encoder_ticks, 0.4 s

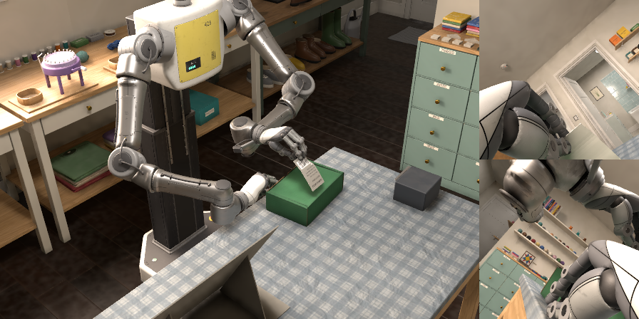R joints 20 38 -29 86 134 -58 -94, 541 -108 900, 10 78 -61, 7 61 79, 0, tips 18 44 134, 25 55 135, 6 53 135, -11 55 131. L joints 53 11 -86 89 -39 -99 101, 639 -86 1056, 82 10 -56, -55 -6 -83, 0, tips 18 -48 134, 24 -61 135, 6 -60 134, -11 -55 131. Torso joints 846. Base. Camera 1544 -1327 2059, -57 61 -55, 74 67 -4
2271,2481,1716,3023,3573,1392,975,0,18,44,134,25,55,135,6,53,135,-11,55,131,2648,2177,1065,3055,1599,925,3198,0,18,-48,134,24,-61,135,6,-60,134,-11,-55,131,846,0,0,2048

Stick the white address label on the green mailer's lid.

2271,2481,1716,3023,3573,1392,975,0,18,47,133,24,52,134,6,53,135,-11,55,131,2626,2164,1038,3013,1586,934,3192,0,13,-58,130,23,-54,132,6,-56,133,-12,-55,131,846,0,0,2048
